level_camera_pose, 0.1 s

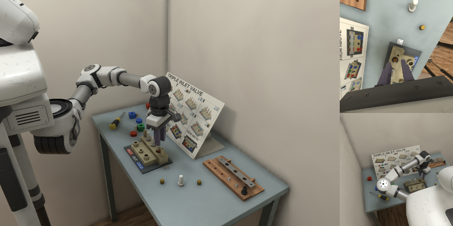R -32 544 799, 0 100 0, -49 0 -87, 26. Base. Camera 646, 1 47 88, 100 -1 0
R492636450500600500451500413026 B500500500

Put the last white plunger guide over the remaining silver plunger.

R499636438500600500452500413026
